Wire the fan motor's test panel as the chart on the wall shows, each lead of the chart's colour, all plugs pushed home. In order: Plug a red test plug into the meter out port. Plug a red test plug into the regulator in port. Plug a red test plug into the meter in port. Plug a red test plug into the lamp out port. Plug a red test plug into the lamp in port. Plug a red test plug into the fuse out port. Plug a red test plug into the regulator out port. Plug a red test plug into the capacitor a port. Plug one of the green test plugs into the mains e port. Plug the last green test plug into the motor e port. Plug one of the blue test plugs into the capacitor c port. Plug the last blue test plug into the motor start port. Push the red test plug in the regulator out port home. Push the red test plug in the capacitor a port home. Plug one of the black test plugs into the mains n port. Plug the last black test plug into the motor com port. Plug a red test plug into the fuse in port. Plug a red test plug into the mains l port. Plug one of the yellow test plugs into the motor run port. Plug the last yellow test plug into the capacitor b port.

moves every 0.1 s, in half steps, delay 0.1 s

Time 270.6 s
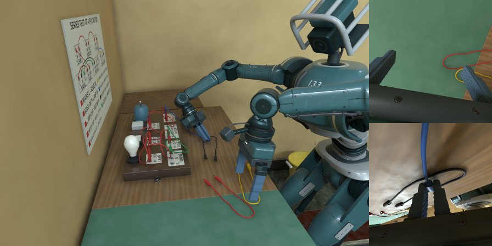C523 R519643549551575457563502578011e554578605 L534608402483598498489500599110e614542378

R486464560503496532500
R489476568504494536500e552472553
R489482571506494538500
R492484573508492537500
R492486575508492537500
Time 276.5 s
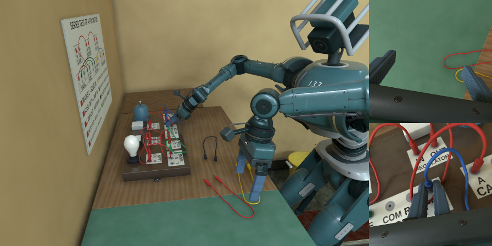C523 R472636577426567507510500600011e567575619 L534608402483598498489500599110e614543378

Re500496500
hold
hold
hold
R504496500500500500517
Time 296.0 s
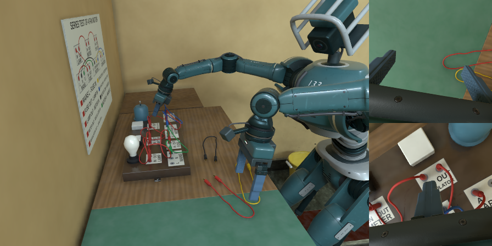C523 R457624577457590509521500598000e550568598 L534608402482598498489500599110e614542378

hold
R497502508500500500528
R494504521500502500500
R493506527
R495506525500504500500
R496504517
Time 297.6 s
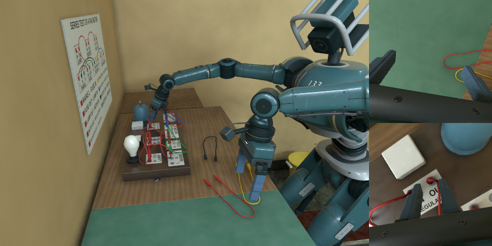C523 R452633583457590510524500597028e548574595 L534608402482598498489500599110e614542378

hold
hold
R500500498500498500472
hold
R500500498500500500500
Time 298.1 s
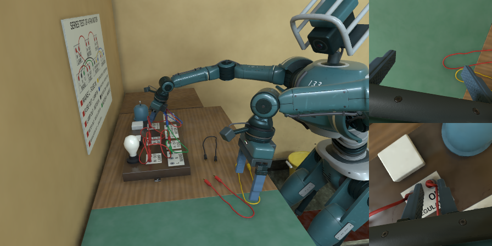C523 R451635584457590510523500597020e547576594 L534608402482598498489500599110e614542378

hold
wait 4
R500506498
R502514498e500496498
R502522498e500502498
R502532498
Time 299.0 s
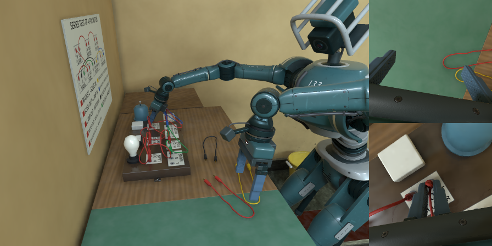C523 R451635584456589511524500597011e547575594 L535608402482598498489500599110e614542378

R502536498
R502538498
hold
R502532498
R502522498
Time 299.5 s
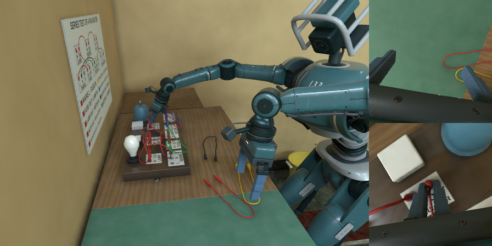C523 R451636584455588511524500597011e547575594 L535608402482598498489500599110e614543378

R502512498
R502506498
R502502498
hold
hold
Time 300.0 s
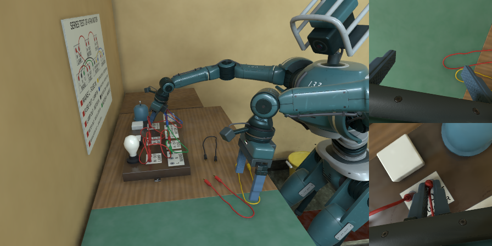C523 R451636584456589511523500597011e547575594 L534608402483598498489500599110e614543378

R502500496500500498517
hold
R500500498
hold
hold
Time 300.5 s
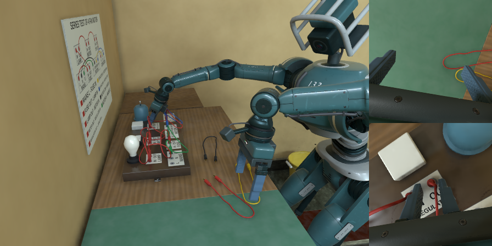C523 R451636583457590511523500597028e547575593 L534608402482598498489500599110e614543378

hold
hold
hold
R512476497
R525448493
R535426492
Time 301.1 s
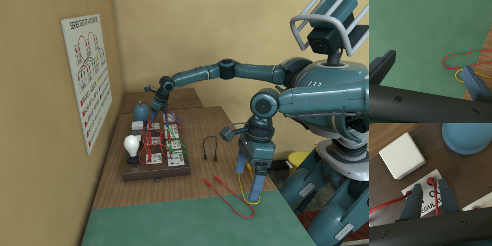C523 R452633583457590511523500597028e548574594 L534608402483598498489500599110e614543378

R537424492e530452535
R537422492
R540424494500502500500
R551438505500504502500
R564456517500506502500
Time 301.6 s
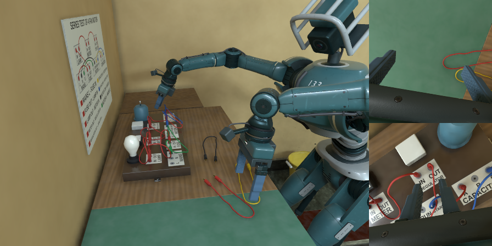C523 R462613581456589511524500597028e555563603 L534608402483598498489500599110e614542378

R574478531500506502500
R572496539500506502500
R563518542500506502500e556510553
R545536542e544514540
R511556529500502500500
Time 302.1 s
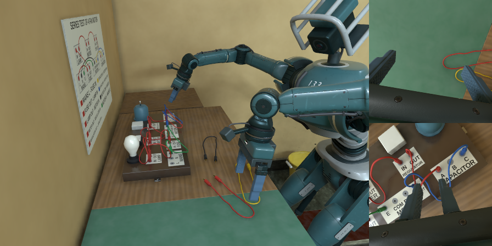C523 R480611590455588514529500596028e569562618 L534608402483598498489500599110e614543378

R482566520
R471564511
R475548507
R486526503
hold
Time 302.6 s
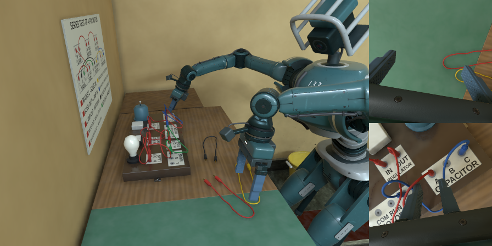C523 R476625594455588514530500596028e568567619 L534608402482598498489500599110e614543378

R500502500
hold
R500502500
R494512503
R488524505500502500500
R483532506
